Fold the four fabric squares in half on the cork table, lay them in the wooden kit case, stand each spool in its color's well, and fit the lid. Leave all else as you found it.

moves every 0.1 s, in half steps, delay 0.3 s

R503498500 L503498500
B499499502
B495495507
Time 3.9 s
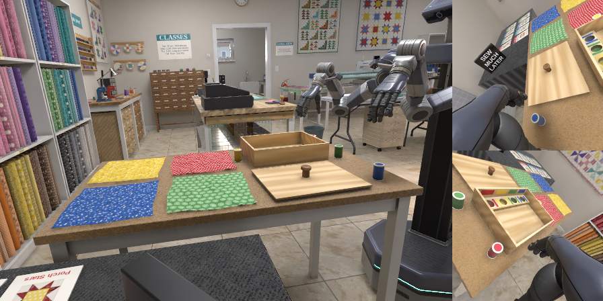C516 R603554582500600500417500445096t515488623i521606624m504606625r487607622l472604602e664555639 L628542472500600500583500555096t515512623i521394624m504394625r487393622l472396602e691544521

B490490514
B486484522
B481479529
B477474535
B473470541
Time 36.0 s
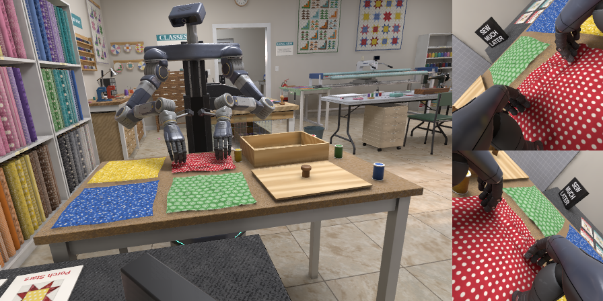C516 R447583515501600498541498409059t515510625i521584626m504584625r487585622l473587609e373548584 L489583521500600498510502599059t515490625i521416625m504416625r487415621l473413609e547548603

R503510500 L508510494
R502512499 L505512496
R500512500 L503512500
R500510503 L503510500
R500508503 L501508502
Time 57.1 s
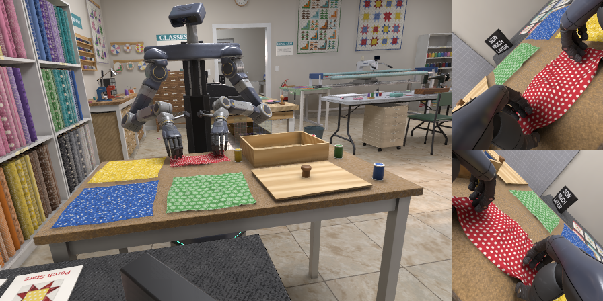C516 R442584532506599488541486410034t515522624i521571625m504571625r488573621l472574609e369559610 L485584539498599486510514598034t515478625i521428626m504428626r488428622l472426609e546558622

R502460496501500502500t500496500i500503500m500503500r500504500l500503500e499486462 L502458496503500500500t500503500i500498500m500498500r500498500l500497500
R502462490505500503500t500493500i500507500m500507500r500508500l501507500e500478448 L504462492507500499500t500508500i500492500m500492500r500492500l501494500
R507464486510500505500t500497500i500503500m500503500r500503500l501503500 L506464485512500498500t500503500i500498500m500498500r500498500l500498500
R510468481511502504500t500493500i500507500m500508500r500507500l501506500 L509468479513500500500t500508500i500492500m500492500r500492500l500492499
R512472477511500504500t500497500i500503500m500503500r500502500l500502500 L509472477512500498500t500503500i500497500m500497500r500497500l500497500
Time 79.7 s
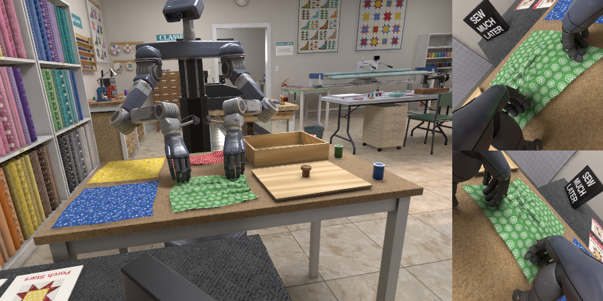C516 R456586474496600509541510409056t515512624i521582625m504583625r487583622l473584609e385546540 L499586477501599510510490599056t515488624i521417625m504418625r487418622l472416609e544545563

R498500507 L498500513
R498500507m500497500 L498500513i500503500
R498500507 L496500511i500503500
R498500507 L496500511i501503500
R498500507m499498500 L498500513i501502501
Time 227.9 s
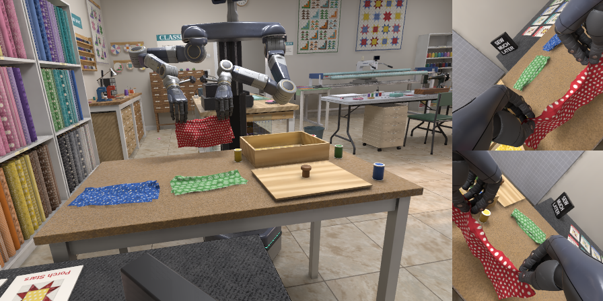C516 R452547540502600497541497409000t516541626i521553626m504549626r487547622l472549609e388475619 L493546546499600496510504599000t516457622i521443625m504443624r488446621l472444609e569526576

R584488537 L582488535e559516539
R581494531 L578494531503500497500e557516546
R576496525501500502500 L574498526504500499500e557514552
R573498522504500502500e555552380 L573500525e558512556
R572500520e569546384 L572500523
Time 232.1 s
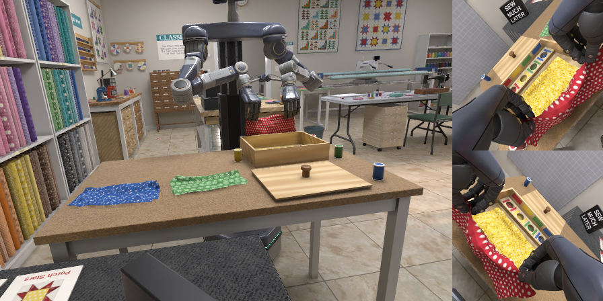C516 R530553560497600507541507409000t516541626i521553626m504549626r487547622l472549609e449518554 L570554567500600507510493599000t516457622i521443625m504443624r488446621l472444609e623519646

R506522458504500502500 L506522458504500499500
R506524458504500502500 L506524458504500499500
R506526458504500502500 L506526458504500499500
R505528459504500502500 L505528456504500499500
R505528459504500502500 L505528456504500499500
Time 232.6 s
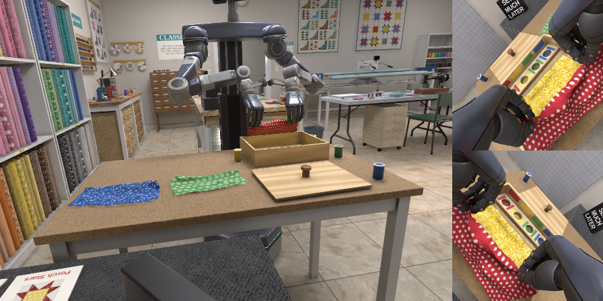C516 R531559549495599510541511409000t516541626i521553626m504549626r487547622l472549609e446517553 L571559556501599511510489599000t516457622i521443625m504443624r488446621l472444609e622523636

R506528461506500500500 L505528459503500500500
R506528464504500502500e506494495 L506528464503500500500
R504528468504500502500e508494494 L506526466504500499500
R503526469504500502500e509496495 L504526471504500499500
R502524472504500502500 L504526473504500499500
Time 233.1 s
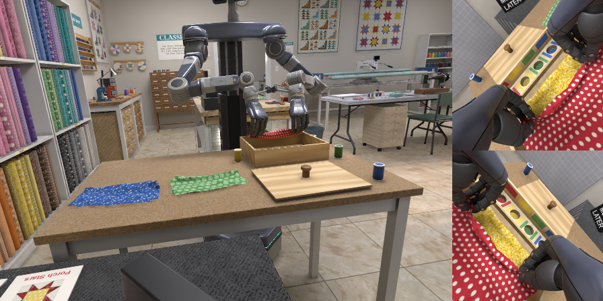C516 R533567537493599515540516410000t516541626i521553626m504549626r487547622l472549609e447517553 L573567544501599516510484598000t516457622i521443625m504443624r488446621l472444609e621525625

R505524475503500500500 L502524475
R503524479503500500500 L503522476502500499500
R502522480503500500500 L503522482504500499500
R501518483503500500500 L501520483
R501516486503500503500 L501516486503500500500
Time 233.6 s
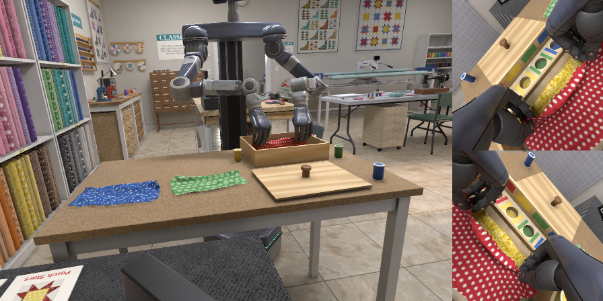C516 R535575529491598519540521411000t516541626i521553626m504549626r487547622l472549609e449516552 L575575535502598520510480597000t516457622i521443625m504443624r488446621l472444609e619525617

R501514489 L499514490
R499508493
L500502500
hold
hold
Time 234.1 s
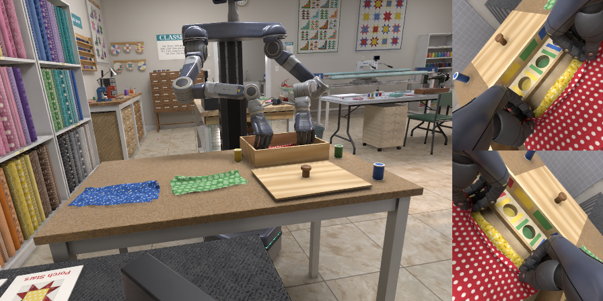C516 R535580524490597522540524411000t516541626i521553626m504549626r487547622l472549609e452517552 L575580531502597524510476597000t516457622i521443625m504443624r488446621l472444609e618525612

hold
L498498501
R497500503
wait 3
Rt500514496i499491497m500497498r500502500l500501500 L498496501t500499500i499502499m500499500r500499500l500499500
R498496501t500509497i500494498m500499498r500503500l500503500 Lt500504501i500499500m500498501r500496500l500496501
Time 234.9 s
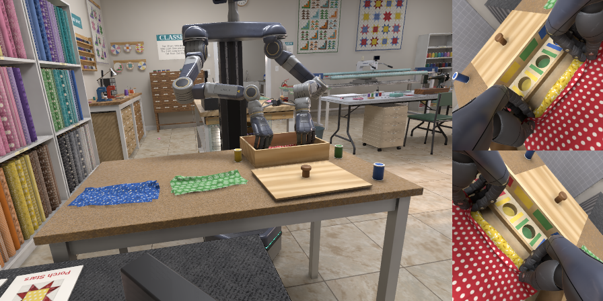C516 R535580524490597522540524411000t516541626i521553626m504549626r487547622l472549609e452517552 L575581531502597524510476597000t516457622i521443625m504443624r488446621l472444609e618525612

R500494494t500494499i500509501m500511500r500510500l499513501 L500494494t500514502i500491501m500491501r500488500l500490501
R501494489t499498499i500502499m500502499r500504500l500508500 L501494489t500511502i500494501m500495501r500492500l500492500
R501492483t500492498i499506498m500509499r500508500l500508500 L501492483t500513501i500491500m500492500r500491500l501493500
R502486480t500497500i500500499m500502500r500503500l501501499 L501486483t500505501i500497500m500498500r500497500l500496500
R502480480499500498500t500490500i500509500m500510500r500511500l501507500 L501480483497500500500t500506500i500495500m500495500r500495500l500494500
R501474486495500497500t500496500i500504500m500504500r500506500l500505500e498486491 L503476485494500500500
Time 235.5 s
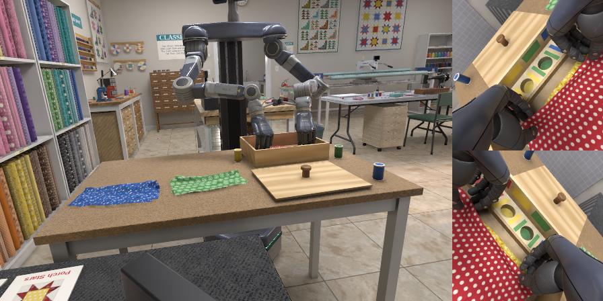C516 R535580522489597522540524411002t515539625i521557626m504555626r487554622l472559610e452516551 L576580529502597524510476597016t515468624i521437625m504436625r487436621l472435609e618525610

R499468490489500493500t500489500i500511500m500511500r500509500l500511500e489488493 L501468486487500500500t500504500i500496500m500496500r500496500l500496500
R497464490484500493500t500497500i500502500m500503500r500503500l500503500 L498464488483500501500t500503500i500497500m500497500r500497500l500497500e509496511
R495462491482500491500t500492500i500508500m500508500r500508500l500508500 L498460491480500501500t500503500i500497500m500497500r500497500l500497500e507498515
R494458492482500491500t500497500i500502500m500503500r500504500l500503500 L496458493480500501500t500503500i500497500m500497500r500497500l500497500e506500516
R494456492484500493500t500494500i500506500m500506500r500506500l500506500 L495458494481500503500
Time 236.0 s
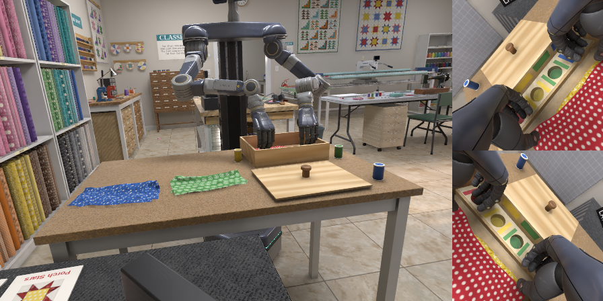C516 R536574517492598518540519411020t515530624i521564625m504564625r487564622l472567610e452513549 L577574524502598519510481598030t515475624i521431625m504431625r487430621l472428609e618523608

R493458495485500494500t500497500i500503500m500503500r500503500l500503500 L493458495484500503500t500503500i500498500m500498500r500498500l500497500
R493460498486500493500t500496500i500504500m500503500r500504500l500504500 L495460497486500502500
R494466500490500495500r500502500 L494466500490500501500
R496480501495500497500 L496480501494500500500
hold
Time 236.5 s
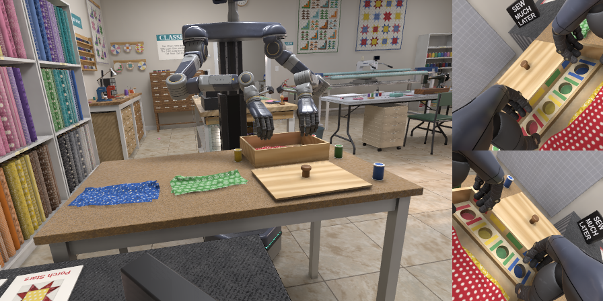C516 R535562514499600501541501409036t515521624i521573625m504573625r487573622l472575610e446512550 L576562520500600500510500599038t515480624i521426625m504426625r487426621l472424610e620523612

hold
hold
R473500489m500501500e479492502 L473498489498500501500
R444500474t500499500i500501500r500501500e454490510 L444498474t500501500i500499500m500499500r500499500
R426500463e442492518 L426500465
R420500461t500499500m500501500r500501500l500501500e438494523 L419500464499500498500t500501500i500499500m500499500r500499500l500499500
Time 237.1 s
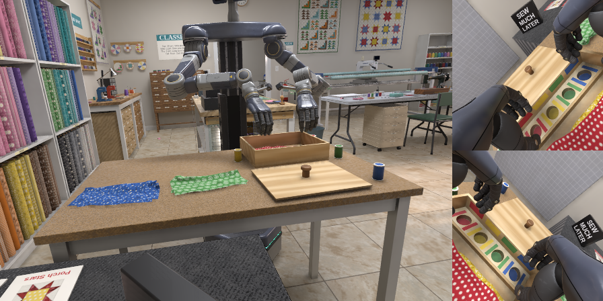C516 R534559514501600497541497409040t515519624i521574625m504574625r487575622l472577610e444512550 L575559520500600497510503599040t515481624i521426625m504426625r487425621l472423610e620523613

R414500457497500500500e438490526 L415500459497500500500i500499500m500499500r500499500
R411500457t500499500i500501500m500501500r500501500l500502500e438486529 L411500457t500501500i500499500m500499500r500499500l500498500
R410502456e444486529 L408500457496500501500i500499500r500499500
R409502454t500498500i500502500m500501500r500502500e449486530 L408502457t500502500i500498500m500499500r500498500
R409504454i500501500e455484527 L410504456i500499500m500499500r500499500
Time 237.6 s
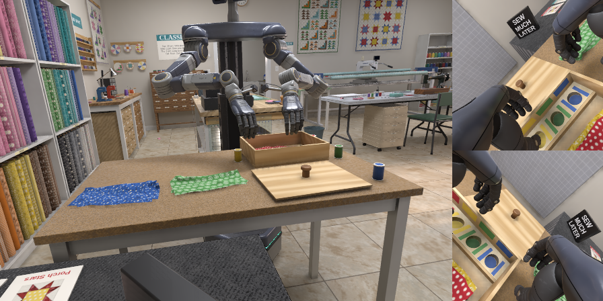C516 R518559505502600497541496409042t515519624i521575625m504575625r487576622l472578610e429510556 L558559512499600496511504599042t515482624i521425625m504425625r487424621l472422610e612523596

R412504454499500498500i500501500m500502500l500501500e461482522 L411504457496500501500t500502500i500499500m500498500r500499500l501499500
R417506458e467484520 L415504459i500499500m500499500r500499500
R421506459497500500500t500498500i500501500r500501500l500502500e475484516 L421506462496500501500i500498500m500499500r500498500l500498500
R428506461i500501500 L428506464496500501500t500501500i500499500m500499500
R433506465i500502500m501501500r500502500 L435508466496500501500t500502500i500499500
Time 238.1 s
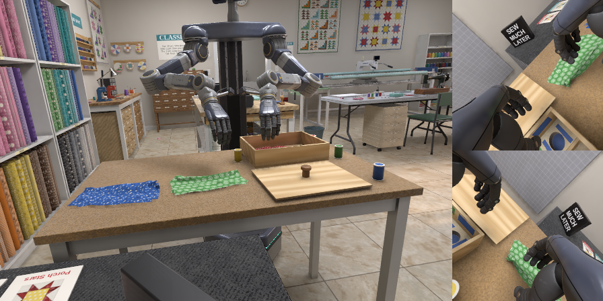C516 R491560491502600496541495409045t515517624i521577625m503577625r487578622l472579610e415505564 L531560498499600493510507599045t515483624i521423625m504423625r487423621l472421610e596519577

R442508468 L443508470496500501500i500499500m500499500
R450510472497502500500m500501500 L448508473
R455512475e498500501 L455512478497500500500
R461518478e502498496 L462518480
R467524483 L469524482
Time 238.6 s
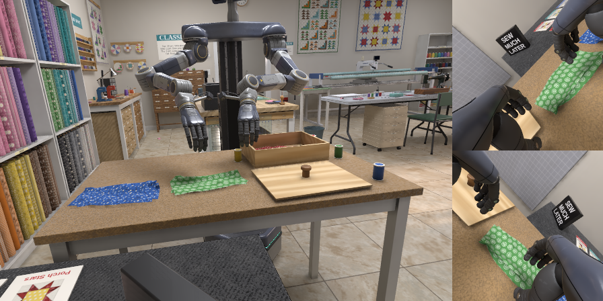C516 R471563480502600495541494409049t514515624i521579625m504579625r487579622l472581610e410502567 L512563488499600491510509599049t515485624i521421625m504421625r487421621l472419610e578514567

R474530485 L473530486
R478532487 L477532488
R481532490 L481530490
R486530493 L486528493
R492524496 L492524496
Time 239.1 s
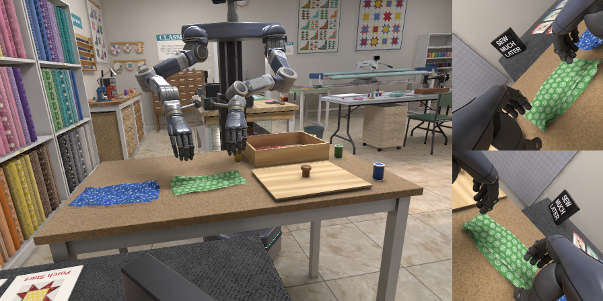C516 R460569474503600494540493409049t514515624i521579625m504579625r487580622l472581610e410504568 L501569482499600490510510599050t515486624i521421625m504421625r487421621l472419610e565512564

R496512498 L497514500
hold
L503498503
hold
hold
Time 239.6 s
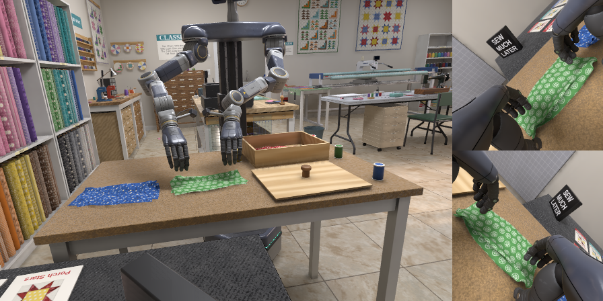C516 R457576471503600494540493409049t514515624i521579625m504579625r487580622l472581610e413507567 L497576479499599490510510599050t515486624i521421625m504421625r487421621l472419610e556511565

hold
R503496503
L504496505
R504496505
hold
L503498503
R501498502
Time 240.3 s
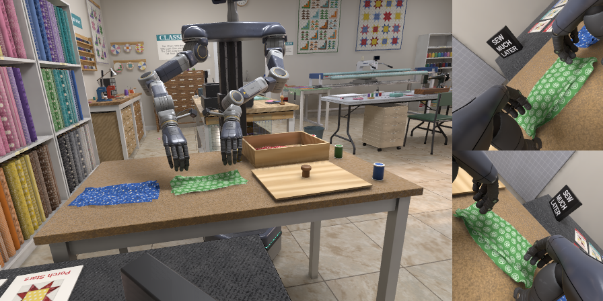C516 R457576471503600493540493409049t514515624i521579625m504579625r487580622l472581610e413507567 L497576479499599490510510599050t515486624i521421625m504421625r487421621l472419610e557511565

hold
R503496503e500500494 Le502498496
Re496504495 L503496503e505506493
Re493512495 Le508516494
R501496502e493516495 Le508522494
Re493518495 Le508526494
Re492520496 Le508526494
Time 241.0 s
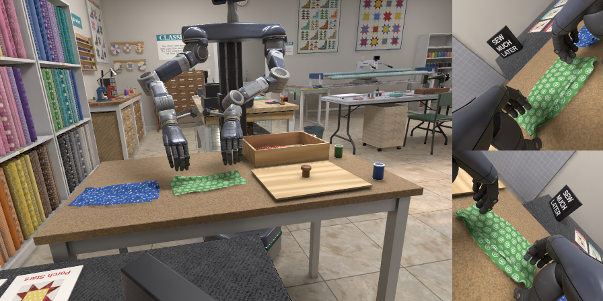C516 R457576471503600493540493409049t514515624i521579625m504579625r487580622l472581610e412508567 L497576479499599490510510599050t515486624i521421625m504421625r487421621l472419610e558512564

Re492520496 Le508526494
Re495520497 Le505524493
Re496518495 Le503522495
R503500503e497514497 L500498503e502516496
Re499510496 Le500512497
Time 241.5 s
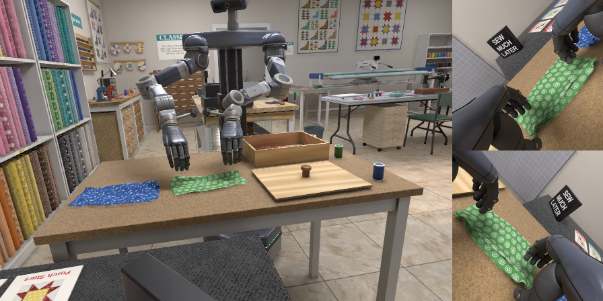C516 R457576471503600493540493409049t514515624i521579625m504579625r487580622l472581610e409512567 L498576479499599490510510599050t515486624i521421625m504421625r487421621l472419610e561519562

L503500503
hold
hold
hold
hold
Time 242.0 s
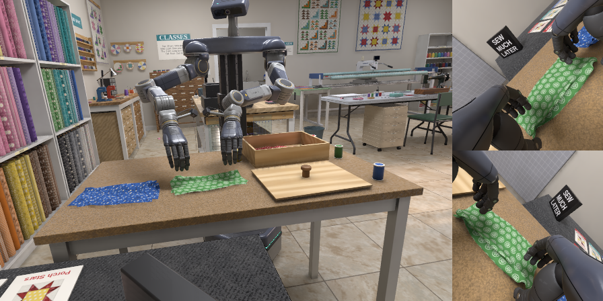C516 R457576471503600494540493409049t514515624i521579625m504579625r487580622l472581610e408515567 L497576479499599490510510599050t515486624i521421625m504421625r487421621l472419610e562524561

R496516501t501504500i500496500m500496500r500496500l500498499 L500516497t500495500i500504500m500505500r500504500l500503500
R492532499500498500500i500498500m500499500r500495500l500496499 L502534493t501496500i500502500m500501500l500504500
R490540501t501508499i500496499m500498499 L504540492t501491499i500504499m500502499
R492538499t500501500i500499500m500499500l500498500 L504538492501498502500t500499500i500501500m500501500
R496528501500500500500t500504500i500497500m500497500 L503528495t500497500i500502500m500503500r500501500
R500516503t500499500i500500501m500500501 L500516500500500500500t500502500m500502500
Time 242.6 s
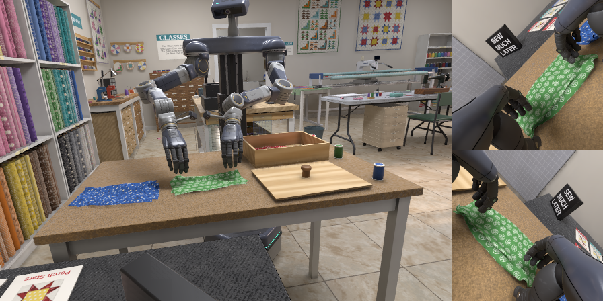C516 R456580471503600494541493409044t515517624i521577625m504577625r487577622l472579609e409518567 L498580478499599490510510599044t515483624i521423625m504424625r487424621l472421610e561524562

R501506504t500505500i500497500m500499500r500495500l500495500 L503506503t500497500i500502500
R501502502t500498500i499500500m500499500r501500500l501500500 L503502503t500501500i500500501
Ri500500499r500501500l500501500
Rt499496500i500501500 L501502502t499502500
Lt499503500i500500499
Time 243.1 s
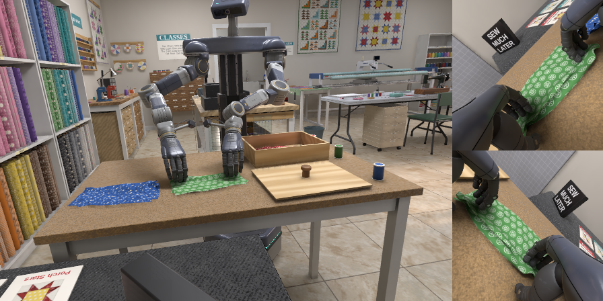C516 R454586471503600494541493409038t515522624i521574626m504576626r487574622l472576609e410521567 L498587477499600491510509599038t515479624i521426625m504426625r487425621l472423610e557525563

Rt499496501 Lt499503501
Rt499498500r500498500l500498500 Lt500502501i500502500r500501500l500502500
Rt500504500i500498500m500498500r500494500l500494500 Lt500497500i500504500m500501500r500507500l500507500
R501502502t500506499i500496499 L501502502t500494499i500505500
R502500499t500508499i500496499m500497499 L503502500t500492499i500505499m500502500l500505500
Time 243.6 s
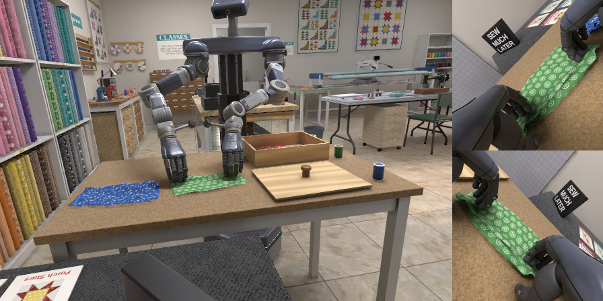C516 R455586471503600494541493409039t515521624i521574625m504574625r487575622l472576609e411521567 L498587476499600491510509599039t515480624i521426625m504426625r487425621l472423610e557525563

Rt500506499r500498500l500498500 L503502497t500494499m500502500r500499500l501500500
R503500497t500505499i500498500m500498499r500498500 Lt500495499i500503499m500503499r500502500l500503500
Rt500502500m500499500l500498500 L504500499t500497500i500502500m500502500r500503500
R502498499t500503499i500498500m500498500r500498500 L504500499t500496500i500502500m500502500
R502498499t500501500 Lt500498500r500502500l500502500
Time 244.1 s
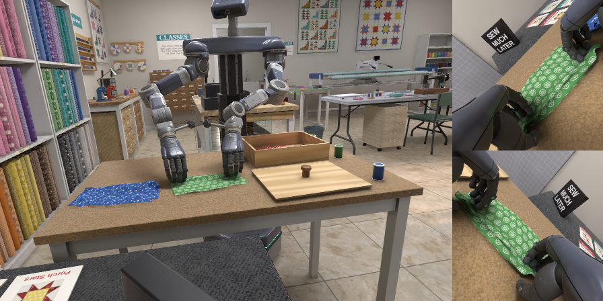C516 R454587470503600494541493409029t515527623i521570624m504571625r487569622l472570609e411522567 L498587476499600491510509599029t515474624i521432625m504428625r487432621l472429610e556525563

R502498499t500503500i500498500m500498500l500499500 L502500499t500496499i500502500m500502500r500502500l501502500
R502498499t500501500i500499500r500499500l500499500 L503500497t500498500m500502500r500502500l501503500
R502498499t499498502i500500501m500498501 Lt500496500i500502500m500502500r500502500
R502498499t499500502i500498501m500497501r500498500l501498500 L503498500t500496500i500502500m500502500r500502500
R502498499t499500501m500496500 Li500503500m500502500r500502500l500502500
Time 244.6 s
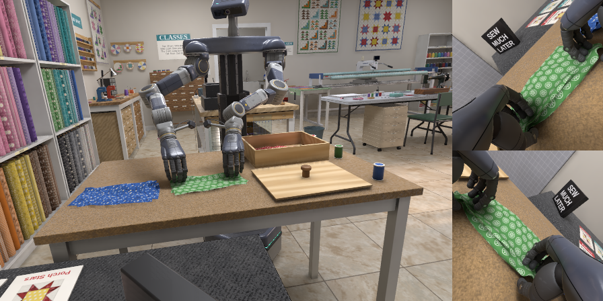C516 R455587469503600494541493409023t516530623i521568625m504569624r487566622l472568609e412522566 L498587475499600491510509599022t516470623i521435625m504431625r487435621l472434610e556524563

Rt499502500i500495500m500495500r500498500l500497500 L502498499t500497499i500503500m500503500r500503500
R502502499t500504499i500498500m500499500r500496500l500496500 L502498499t500497499i500503500m500503500l500503500
Rt500509498i500497499m500499500l500496500 L502498499r500502500
R503500500t500510497i500497498m500499499r500497500l500497500 Lt500498500i500502500m500502500r500502500l500502500
Ri500497499r500498500 Lt499504502i500498501r500498500l500497500
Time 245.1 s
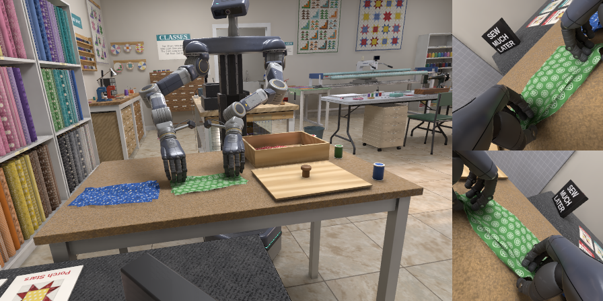C516 R455587469503600494541493409019t516530625i521564625m504563625r487563622l472565609e412521566 L498587474499600491510509599013t516466623i521439625m504435625r487439621l473437610e555524563

Lt499503501i500499500m500500501r500502500l500501500
Lt499504502i500498501m500501501r500497500l500497500
Li500499500m500501500
hold
hold
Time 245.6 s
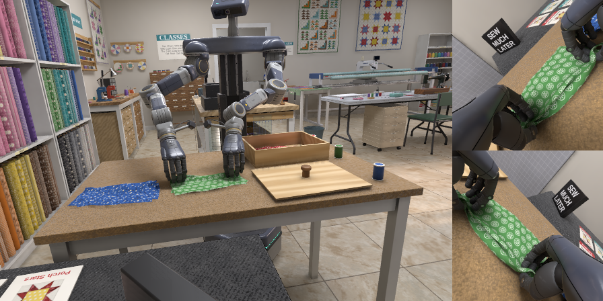C516 R455587468503600494541493409006t516540622i521561624m504563624r487559622l472562609e413522565 L498587474499600491510509599013t515466623i521439625m504437625r487440622l473438610e554524562

L502502506t500503500
hold
Lt500504500
hold
Rt500501500m500499500 L503498503t500503501r500503500l500503500
Ri500499500 L501498502t500498500i500502500m500501500r500505500l500506500
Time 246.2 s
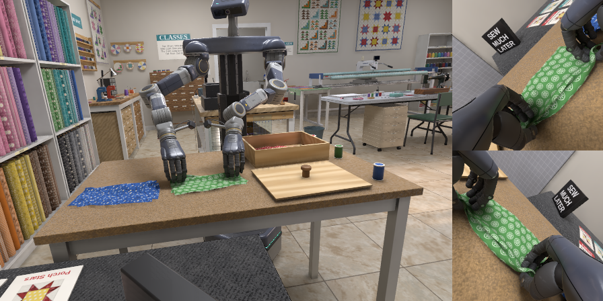C516 R455587468503600494541493409006t516540622i521560624m504563624r487559622l472561609e413522565 L498587474499600491510509599013t515466624i521438625m504438625r487437621l473435610e555524563

Rt500502500 L503498500t500493498i500504499m500502499r500505500
R501498502r500499500l500499500 L502500499t501491498i500504499
Ri500499500m500499500 L503498497i500503499m500502499r500502500
Rt500501500i500498500l500499500 L502496499
Rt500501500m500499500r500499500l500499500 Lt500498499m500502500l500501500
Rm500499500l500499500 L501496502t500498499i500502499r500501500
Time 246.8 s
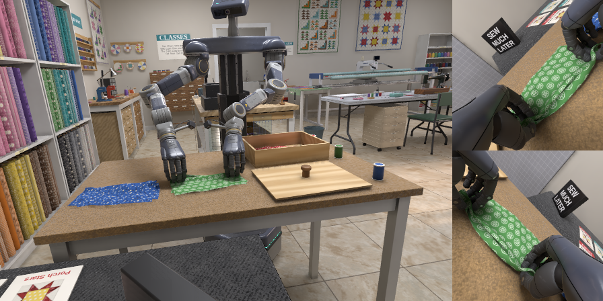C516 R455587468503600494541493409003t516542622i521560624m504562624r487559622l472561609e413522565 L498587473499600491510509599005t516461622i521442624m504440624r487443622l473441610e554524563

Rt500501500m500499500r500499500l500499500
Rt500502500i500499500m500499500r500499500l500499500 Lt500498500i500502500
R501496502m500499500l500499500
Ri500498500m500499500r500499500l500499500 L503496503m500501500l500501500
Rt500502499m500498500r500498500l500498500 Lt500497499i499502499m500502500r500501500
R503498503i500497499 Lr500502500l500502500
hold
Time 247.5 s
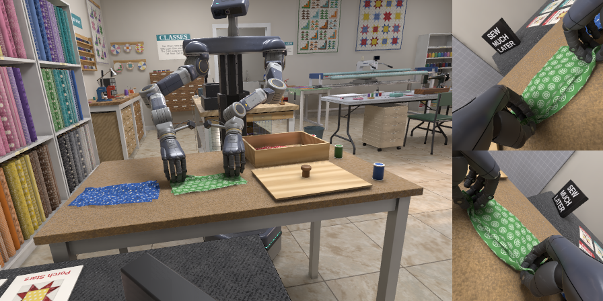C516 R455587468503600494541493409000t516544622i521558625m504560624r487557622l472559609e413522565 L498587473499600491510509599002t516459622i521443624m504441624r487444622l473442610e553523562

Lt500497499
Li500503500
R501496502 L503496503
R501484502e503486497 L503484503e494484500
R501466502e503468497 L503468503t500496499m500502499e494466500
R501452504e503458497 L503452503e497456500
R501446504e500456497 L501446504i500503499r500501500l500501500e499456498
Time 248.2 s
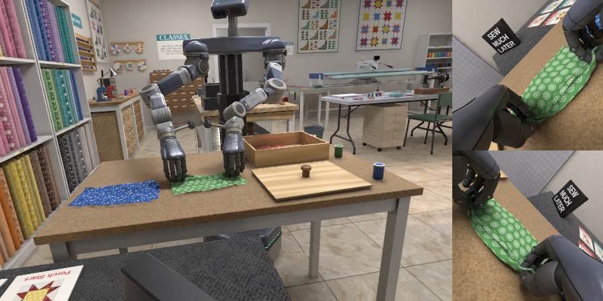C516 R455587468503600494541493409000t516544622i521557625m504558624r487555622l472557609e413521565 L498587473499600491510509599001t516459622i520444625m504442625r487446622l472444610e554523562

R503450503e502460496 L501452504t500496499m500502500e499458498
R503460503e505464496 L503460503e496462501
R503464503e506464498 L503462503e494460502
R503470503e507464496 L501470504t500495499i500504499e490458503
R503482503e507478496 L501484504m500502499r500501500l500501500e488472502
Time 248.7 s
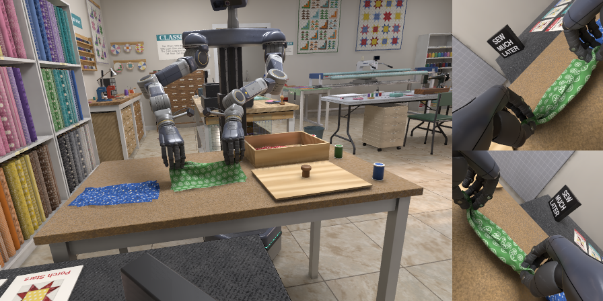C516 R455574468503600494541493409000t516544622i521557625m504558624r487555622l472557609e412511565 L498574473499600491510509599000t516459623i521444625m504443625r487447622l472445610e554513562

hold
Lt500494498i500505498m500503499r500501500
Lr500501500
Ll500501500
hold
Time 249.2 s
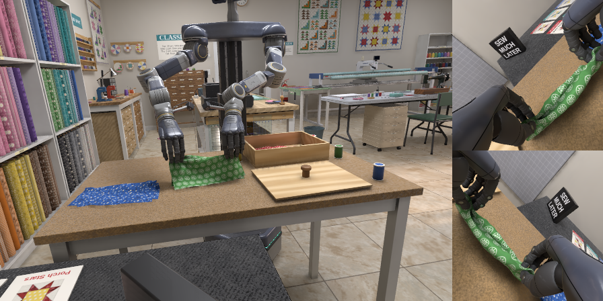C516 R455569468503600494541493409000t516544622i521557625m504558624r487555622l472557609e413504565 L498569473499600491510509599000t516458623i521443625m504443625r487448622l472446610e553505562

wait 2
R501484502 L501484504
R503470503 L501468504
R502462506 L502460506
R502460506 L502460509
R502458506 L502460512503500500500
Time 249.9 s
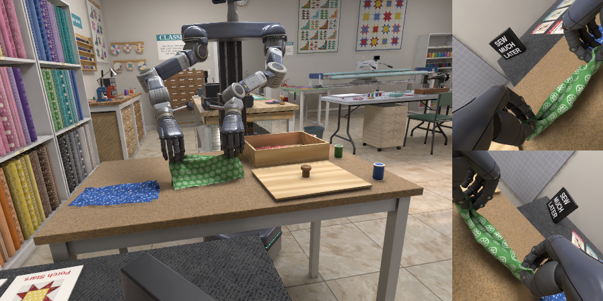C516 R455568468503600494541493409000t516544622i521557625m504558624r487555622l472557609e412504565 L498568473499600491510509599000t516458623i521444625m504444625r487449622l472447610e554505562

R502458509 L500458513
R503458510e490480501 L500458513
R503458510e488476502 L500458516
R503460513e488476502 L500460518
R503462516 L500462521
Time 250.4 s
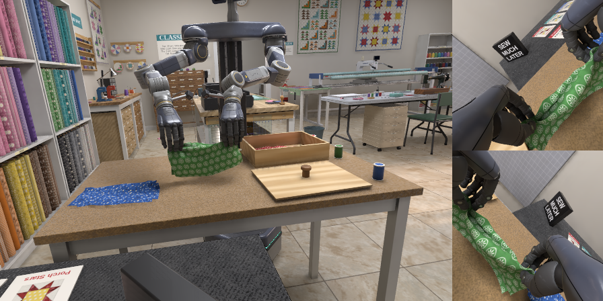C516 R455558469503600494541493409000t516544622i521557625m504558624r487555622l472557609e409499566 L498558474499600492510508599000t516458623i521444625m504444625r487449622l472447610e558504561

R504464517 L497466524503502500500
R505468522 L498468528
R504472533 L501472538
R506472547 L501474551e525504502
R506474566 L504476567502500499500e532508504
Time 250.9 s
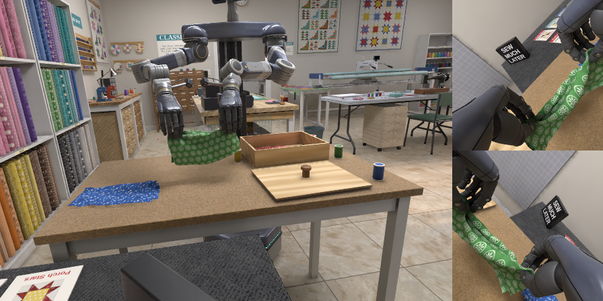C516 R455548472503600494541493409000t516544622i521557625m504558624r487555622l472557609e406494567 L497548479499600492510508599000t516458623i521444625m504444625r487449622l472447610e562502560

R508476580501500502500 L508476580e533516508
R509480592 L511480590503500500500e534522513
R510484596503500500500 L514484593e533522514
R514490593 L517490591e529522515
R518494587503500500500 L520496588504500499500e527522516
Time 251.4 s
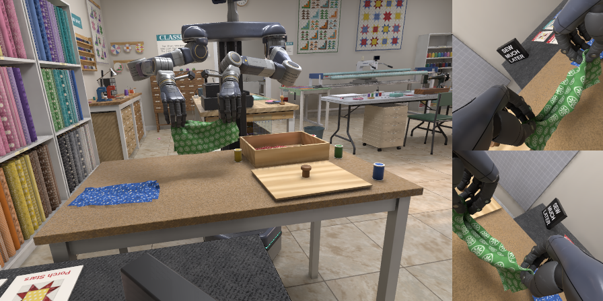C516 R457541486502600494541493409000t516544622i521557625m504558624r487555622l472557609e399491577 L498541494499600493511507599000t516458623i521444625m504444625r487449622l472447610e570505561

R526498586 L524500587
R530500588503500500500e491502536 L530500588
R535500591 L537500590
R541498591503500503500 L541502591504500499500
R545500587504500502500 L545502587e536524530
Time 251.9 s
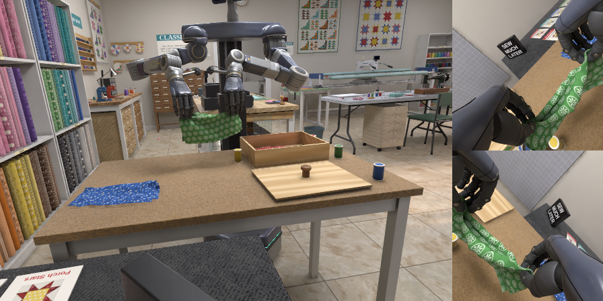C516 R460539508502600495541495409000t516544622i521557625m504558624r487555622l472557609e393491592 L502538516499600495510505599000t516458623i521444625m504444625r487449622l472447610e579512566

R549502582 L550502584e538520533
R552502574 L553502575503500497500e539522537
R557500567501500502500 L555504568504500499500e542522540
R560502559504500502500 L558504559e547518544
R561504550 L561504550
